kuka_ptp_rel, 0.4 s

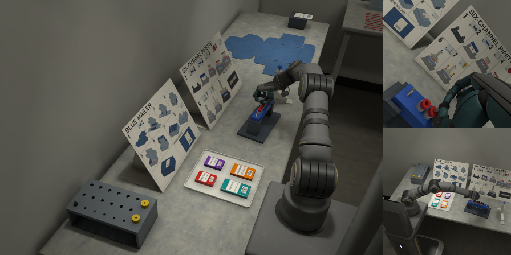R joints 76 52 2 64 43 55 -91, 313 -506 137, 4 -2 -100, 99 -12 5, 2, tips 15 28 90, 17 48 92, 6 38 53. Torso joints 573. Base. Camera 104 736 991, 30 -72 -63, -92 -40 2

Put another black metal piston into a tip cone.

PTP_REL {A1 0.22, A2 1.26, A3 0.29, A4 -0.11, A5 0.28, A6 -0.86, A7 -0.94}
GRIP(0.0)
